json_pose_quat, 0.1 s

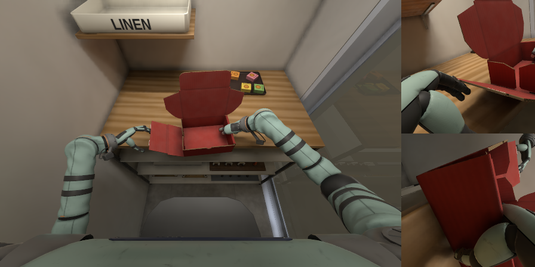R 476 -125 838, 46 5 -89, -10 99 0, 6, tips 11 31 104, 18 48 104, 4 50 104. L 397 228 885, 2 -61 -79, -92 30 -26, 70, tips 12 2 104, 18 -80 106, 3 -80 105. Base. Head 0 52. Camera 111 1 1389, 54 0 -84, 0 -100 0
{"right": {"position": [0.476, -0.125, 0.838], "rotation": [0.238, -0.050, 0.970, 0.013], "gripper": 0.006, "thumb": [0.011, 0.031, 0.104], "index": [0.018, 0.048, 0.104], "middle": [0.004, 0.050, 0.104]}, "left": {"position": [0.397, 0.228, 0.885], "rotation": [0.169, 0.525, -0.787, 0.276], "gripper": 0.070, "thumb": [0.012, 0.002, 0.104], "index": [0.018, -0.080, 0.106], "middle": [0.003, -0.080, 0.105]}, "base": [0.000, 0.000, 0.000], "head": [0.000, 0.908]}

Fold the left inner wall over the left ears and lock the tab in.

{"right": {"position": [0.476, -0.125, 0.833], "rotation": [0.241, -0.052, 0.969, 0.015], "gripper": 0.000, "thumb": [0.014, 0.039, 0.101], "index": [0.018, 0.043, 0.102]}, "left": {"position": [0.402, 0.211, 0.890], "rotation": [0.140, 0.500, -0.816, 0.255], "thumb": [0.012, 0.001, 0.104], "index": [0.018, -0.080, 0.105]}}
